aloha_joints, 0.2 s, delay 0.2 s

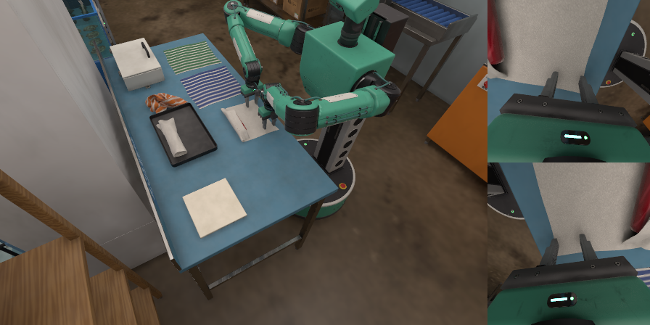R joints 103 61 -119 141 -101 74 -10, 358 -249 18, 0 0 -100, 100 0 0, 43. L joints 103 4 -112 118 92 -65 21, 361 -64 18, 0 0 -100, -100 0 0, 43. Torso joints 537. Base. Camera 908 715 967, -27 -53 -80, -88 47 -1
[1.804, 0.067, -1.959, 2.064, 1.605, -1.132, 0.373, 0.39, 1.789, 1.071, -2.079, 2.467, -1.757, 1.296, -0.178, 0.39, 0.537, 0.000, 0.000, 0.000]

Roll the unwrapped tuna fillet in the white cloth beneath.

[1.795, 0.063, -1.968, 2.062, 1.592, -1.126, 0.377, 0.39, 1.777, 1.068, -2.084, 2.460, -1.770, 1.289, -0.179, 0.39, 0.537, 0.000, 0.000, 0.000]
